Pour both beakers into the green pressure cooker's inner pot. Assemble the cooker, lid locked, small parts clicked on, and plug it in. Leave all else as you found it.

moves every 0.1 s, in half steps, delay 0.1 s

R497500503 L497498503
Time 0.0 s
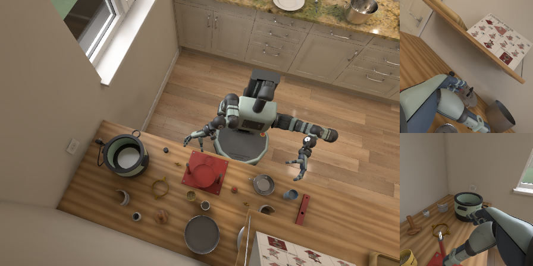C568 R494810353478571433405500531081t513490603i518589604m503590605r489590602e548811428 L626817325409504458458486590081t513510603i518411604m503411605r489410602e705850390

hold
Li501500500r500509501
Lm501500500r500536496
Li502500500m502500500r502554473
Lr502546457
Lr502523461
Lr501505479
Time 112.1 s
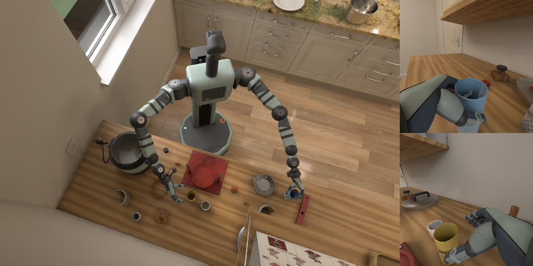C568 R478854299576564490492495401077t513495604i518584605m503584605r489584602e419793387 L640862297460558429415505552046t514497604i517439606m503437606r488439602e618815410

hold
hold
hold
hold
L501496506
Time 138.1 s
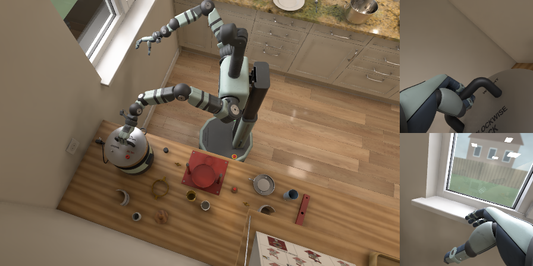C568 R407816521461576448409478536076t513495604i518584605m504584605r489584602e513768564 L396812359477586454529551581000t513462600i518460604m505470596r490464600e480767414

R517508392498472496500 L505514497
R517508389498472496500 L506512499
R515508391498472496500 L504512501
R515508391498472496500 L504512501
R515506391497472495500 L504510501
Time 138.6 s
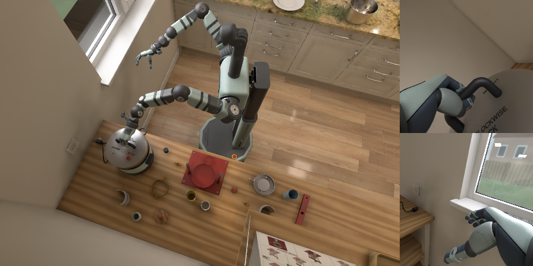C568 R411819492478576439402482513076t513495604i518584605m504584605r489584602e505765556 L396817358476585453528552581000t513462600i518460604m505470596r490464600e479769414

R515506391497472495500 L506504499
R517508392498470496500e453514450 Lt509465474i495538466
R517508392497470497500
R514508392495472496500
R514508392498472496500
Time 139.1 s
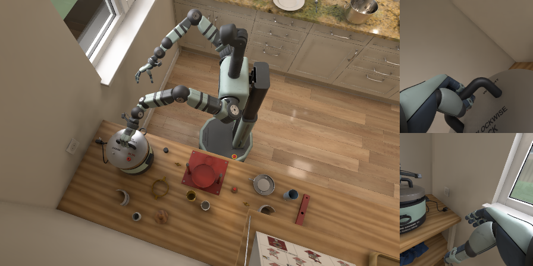C568 R415821463498575434402486487076t513495604i518584605m504584605r489584602e494766543 L396819358476585453528552581000t513462600i518460604m505470596r490464600e479770413

R515508391498472496500
R515508391498474496500
R515508391498474496500
R516506396497472497500
R515506403497474497500
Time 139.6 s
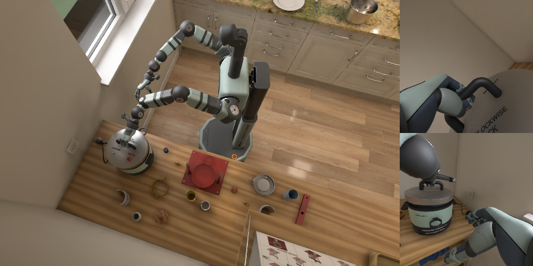C568 R418824434518574435407490464076t513495604i518584605m504584605r489584602e484770525 L396819358476585453528552581000t513462600i518460604m505470596r490464600e479770413

R512504426497480497500
R510502451497486497500
R508500478498492499500
hold
hold
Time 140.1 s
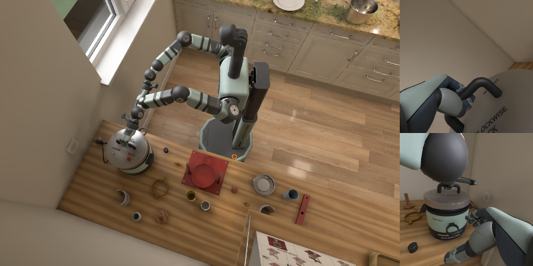C568 R420825420529573437413492451076t513495604i518584605m504584605r489584602e480776512 L396819358476585453528552581000t513462600i518460604m505470596r490464600e479770413

hold
R503498503
hold
hold
hold
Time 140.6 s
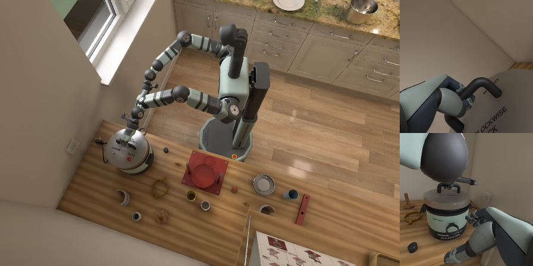C568 R420825420528573437413492451076t513495604i518584605m504584605r489584602e479776511 L396819358476585453528552581000t513462600i518460604m505470596r490464600e479770413

hold
L506492505
R505496507 L505490507
L505490507
hold
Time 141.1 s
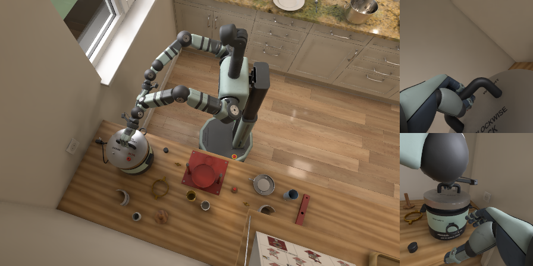C568 R420825420528573437413492451076t513495604i518584605m504584605r489584602e480776512 L396818358476585453528552581000t513462600i518460604m505470596r490464600e479770414

hold
hold
L506496502500500503500
L506498505499500504500
L506502505497500503500
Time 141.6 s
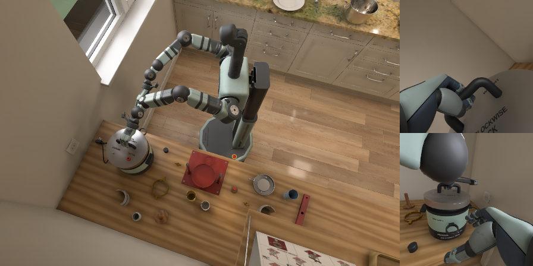C568 R420825420528573437413492451076t513495604i518584605m504584605r489584602e480776512 L396818358475585453528552581000t513462600i518461604m505470596r490464600e479770414

R505496504 L506504505
L506504502499500502500
L506504502
L506504502
L505504504
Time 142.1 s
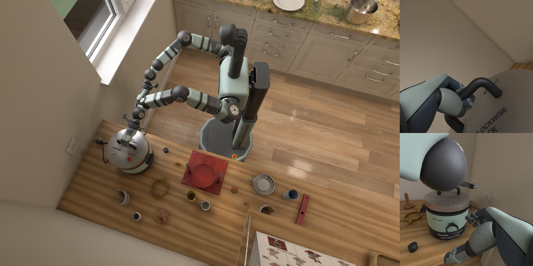C568 R420825420528573437413492451076t513495604i518584605m504584605r489584602e480776512 L396821359474584452527554580000t512462600i518461603m505470596r490465600e478771414

L505504504t510467476i495536467m500501501r501504498
L505506504
L506506502t511468475m500503500
L504506501t511467474i495535466
L504504501m500504498
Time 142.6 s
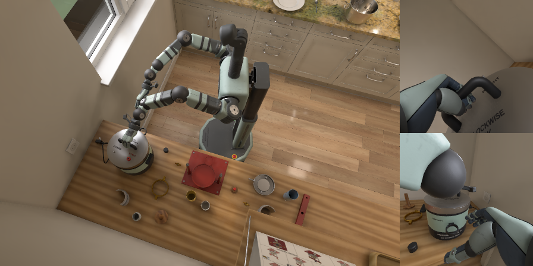C568 R420825420528573437413492451076t513495604i518584605m504584605r489584602e480776512 L396824359474584452527554580000t511460600i517464602m504470598r491468598e478772414

L506508502
Li494534466
L503494503500500500500
Li494535466
hold
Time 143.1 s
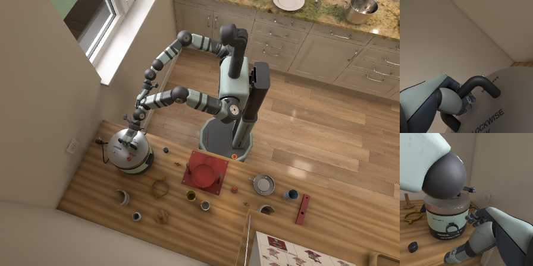C568 R420825420528573437413492451076t513495604i518584605m504584605r489584602e480776512 L396824359474584452526554580000t512459600i517465602m504470598r491469598e477773414

Li494534467
hold
hold
L503496497
L500498490
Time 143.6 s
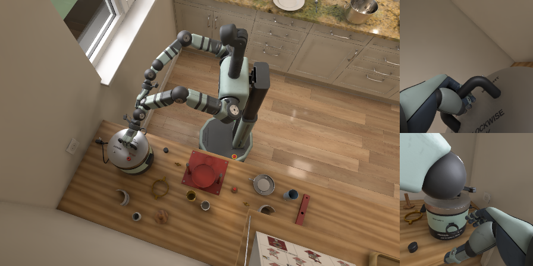C568 R420825420528573437413492451076t513495604i518584605m504584605r489584602e480776512 L396824359473584452526554580000t511459600i517465602m504470598r491469598e478772414

L500498487501504498500
L501502493501512498500
L504498495500522500500t510464466i495526479
L504502498500530500500
L506496499500536500500i496522483
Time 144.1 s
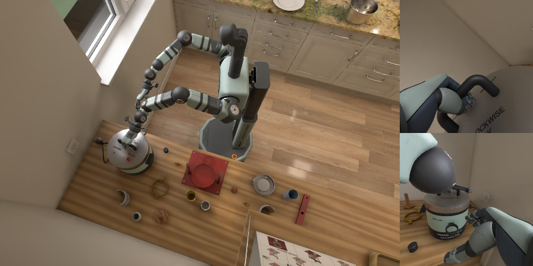C568 R420825421528573437413492451076t513495604i518584605m504584605r489584602e480776512 L395825357470584454533554577000t511458599i517469601m504470598r491469598e479769411

L507496501500538500500t510466468i496523482
L509496502502538501500i496524481
L510494503500536500500i496525479m501505498
L510494503500538500500
L511494506500538500500
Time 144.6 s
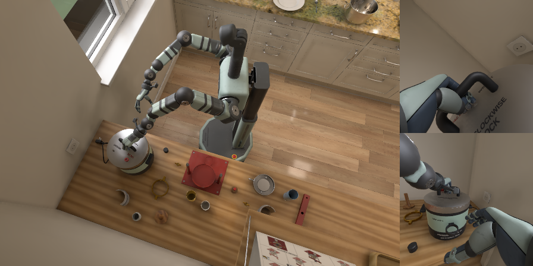C568 R420825420528573437413492451076t513495604i518584605m504584605r489584602e480776512 L395825357456584467558554561000t511456599i517467602m505470598r491469598e485758404

L511494506502538501500
L511494506502538501500m500505497
L511494506500540500500t510467469
L512494505500540500500
L512494505500538500500t510468470
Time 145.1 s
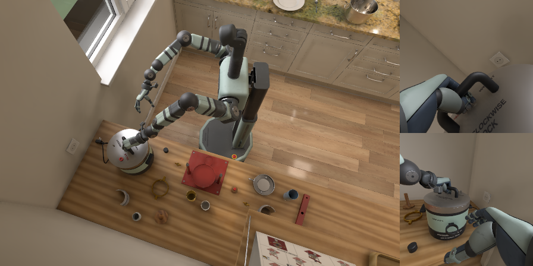C568 R420825420528573437413492451076t513495604i518584605m504584605r489584602e480776512 L395825358449584482574554541000t511455598i517467602m505470598r491469598e491753393

L512494505500538503500i495526478
L512494505500540503500
L513494503499540502500
L513494503500540500500
L514494502500538500500t510468471
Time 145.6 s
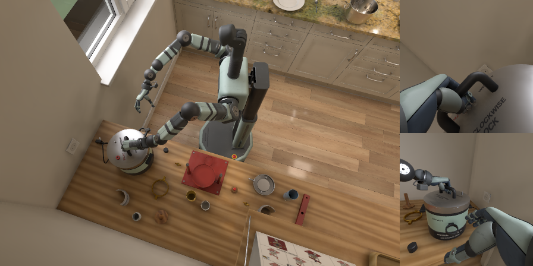C568 R420825420528573437413492451076t513495604i518584605m504584605r489584602e480776512 L395825359446584500583554515000t512455598i517467602m504470598r491469598e493754381

L514494502500540503500
L514494502500540503500
L514494499500536503500i495527477
L514494499499532502500m501506497
L514494499499528502500
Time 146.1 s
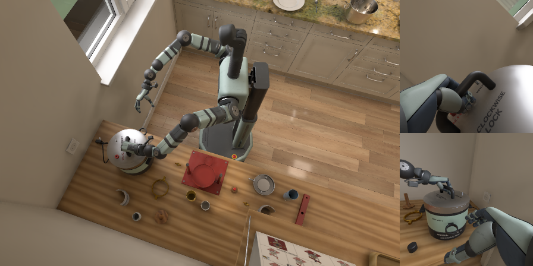C568 R420825420528573437413492451076t513495604i518584605m504584605r489584602e480776512 L395825359449584519583554486000t512454598i517466602m504470598r492469598e492763369

L514494499499526502500
L513494497500524503500
L513494497500522503500
L513494497499522502500
L513494497500524500500
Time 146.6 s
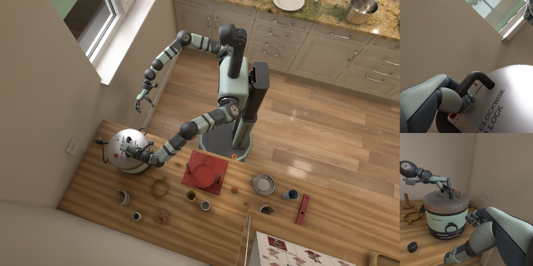C568 R420825421528573437413492451076t513495604i518584605m504584605r489584602e480776512 L395825360454584529578554469000t512455598i517467602m505471598r492469598e491772362

L513494497500524500500
L513494497502524501500i495527477
L514494499500522503500
L514494499500518503500
L517494496499516502500t509469471m500504497
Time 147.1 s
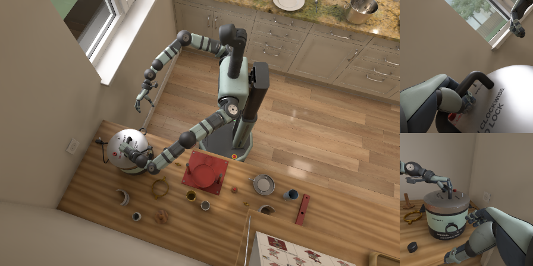C568 R420825421528573437413492451076t513495604i518584605m504584605r489584602e480776512 L395825360460584537572554456000t512455598i517467602m505471598r492469598e489788356

L516494493499514502500
L518492491500514503500
L519492493500510503500i495528476
hold
Lt510469472
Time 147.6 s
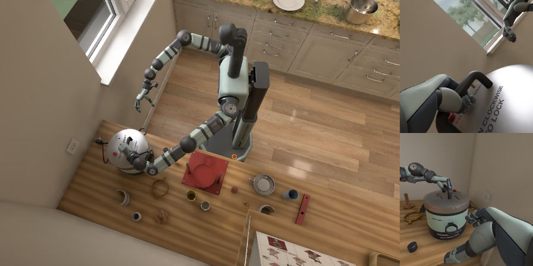C568 R420825421528572437413492451076t513495604i518584605m504584605r489584602e480776512 L395825360464584541567554449000t511455598i517466602m505471598r492470597e488801354

hold
hold
Lt509469472
L515494492t507473479i496524481m500504498
Lt503489493i498510494m500502499
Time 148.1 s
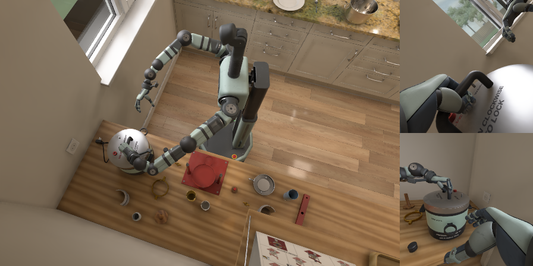C568 R420825421528572437413492451076t513495604i518584605m504584605r489584602e480776512 L395825360463584540566554448000t512455598i517466602m505471598r492470598e488801354

L516492490t500501500i500499500m500499500
L517490488r500499500
L518488491i500499500m500499500
L517488496t500501500m500498500r500498500
L515486497t500504501i500499499m500496501r499496501
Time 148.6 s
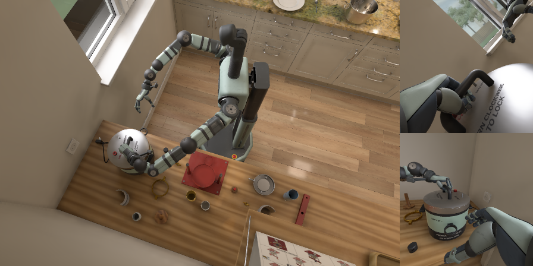C568 R420825420528573437413492451076t513495604i518584605m504584605r489584602e480776512 L396825359464584541566554448000t511456598i518462603m505470598r492469598e489801354

L517484498t500512502i501492501m498489503r499491502
L517484498t500523504i502483502m497480506r498482503
L514486499t500533505i502475503m499476508r499481503
L513486500t501544505i502469503m497473510r499481502
Lt499532503i499479502m499478506r500483502
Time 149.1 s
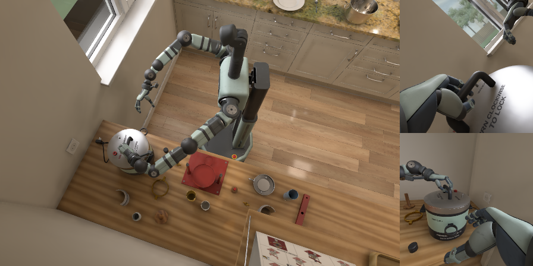C568 R421825420528573437413492451076t513495604i518584605m504584605r489584602e480776512 L397822357463583541566555448014t512475602i520444605m503452602r490450601e490800353

Lt500509501i499493501m500486502r500487501
Lt500500501i499501501
Li499504500r500496500
Lt500499501
R502498504 Lt500499501m501500499
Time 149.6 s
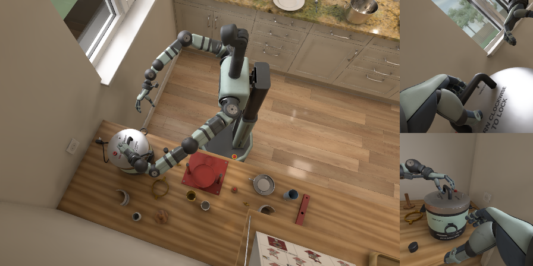C568 R421825420528573437413492451076t513495604i518584605m504584605r489584602e480776512 L398821357463583541566555448043t513489604i518433606m503434606r490435602e490800353

R502494523500506503500
R501488545503512505500 Lt500500501
R500480575504520508500
R500474594504526511500
R501480574504520508500 Le507490495
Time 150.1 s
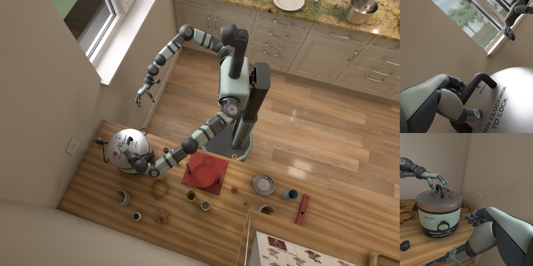C568 R420822431518575436409488460076t513495604i518584605m504584605r489584602e482771519 L398821357463584541566554448041t513488605i518434606m503435605r490434602e490800353

Lt499501500e514474486
Le518470484
Le519476487
Le518482484
R502498504 Le517488486
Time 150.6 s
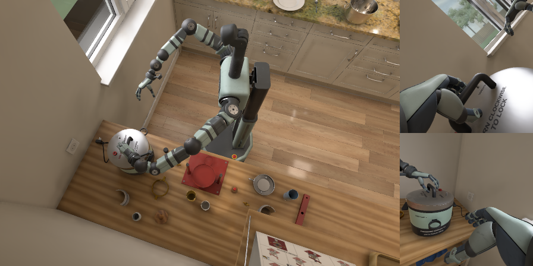C568 R420821437512576437407487466076t513495604i518584605m504584605r489584602e486767525 L398822357463583541566555448040t513487605i518434606m503435605r490434602e493794350

Lt499503500e516494487
Le512500489
hold
L503504505501500498500t500503500e505508491
Le508512491
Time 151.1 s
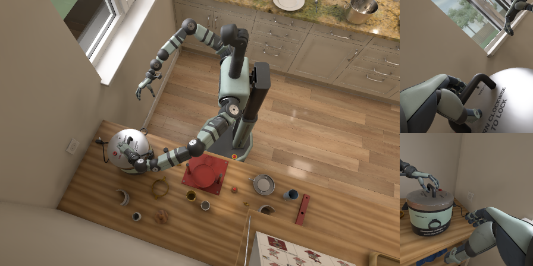C568 R420821437513576437407487466076t513495604i518584605m504584605r489584602e486767525 L398822357463584541566554448041t513488605i518434606m503435605r490434602e498791347

hold
Lt500503500
R503494518500504503500 L506500502t500505500i500499499m500498500r500498500
R502482567504516508500 L512486495t500506500e503502497
R499470614505528512500 L521466487500502500500e507496495
